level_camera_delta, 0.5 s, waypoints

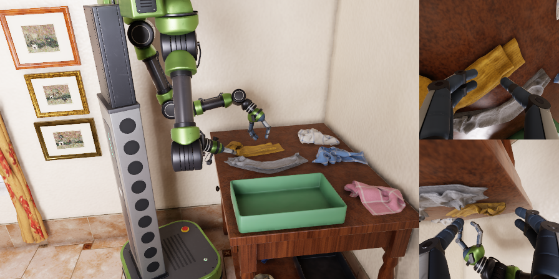R 31 719 1357, 41 56 72, -87 0 49, 90, tips 0 -54 145, 12 53 147, -12 53 147. L 229 713 1483, 22 97 -11, 85 -25 -46, 40, tips 0 29 146, 12 -28 147, -12 -28 147. Base. Camera 1542, -2 43 90, 100 5 0

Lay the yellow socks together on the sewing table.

R500500500500500500501t500500500i500500500m500500500 L333509513499501500501t500499500i500501500m500501500 B500500500
